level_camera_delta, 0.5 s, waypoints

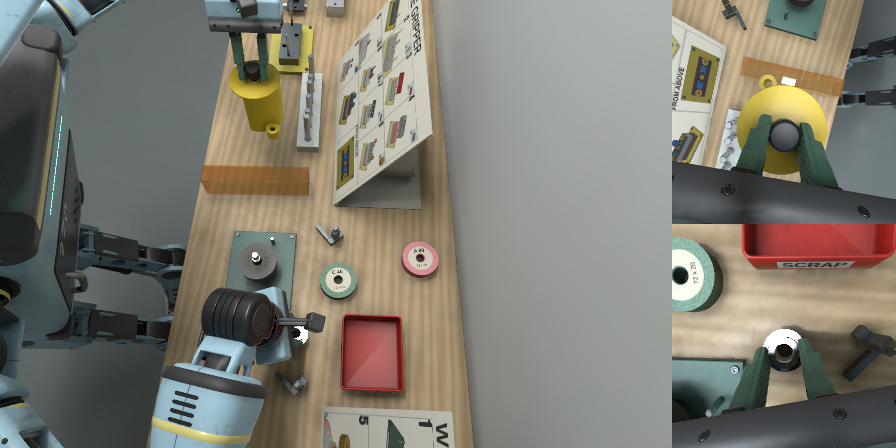R -56 737 121, 29 95 5, 20 0 -98, 29. L -130 523 527, -1 94 -35, -100 0 1, 27. Camera 777, 2 91 42, 100 -3 0

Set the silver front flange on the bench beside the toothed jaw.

R499515500500500500471 L500499500500501499473
